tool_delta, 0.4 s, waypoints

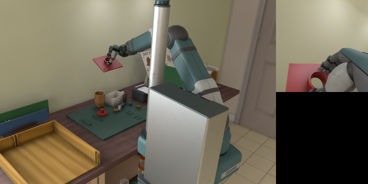R -144 466 1505, -53 80 28, -7 -37 93, 41, tips 16 18 125, 21 75 126, 4 74 125. Base. Camera 1613, 2 40 92, 100 -5 0

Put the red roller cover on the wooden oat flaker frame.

R499500500500500500485t500514498i500491498m500495498 B532500501
